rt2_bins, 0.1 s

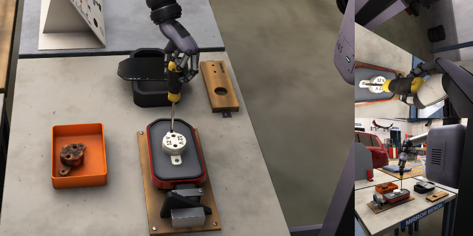R 453 -69 232, 23 19 -96, -73 68 -4, 25, tips 12 17 104, 21 55 105, 5 55 104, -8 36 47. Base. Camera 665 871 969, -17 -73 -67, -98 18 6

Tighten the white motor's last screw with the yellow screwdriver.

0 128 128 131 128 128 138 223 128 128 128 128 128 128 128 128 128 128 128 128 128 128 128
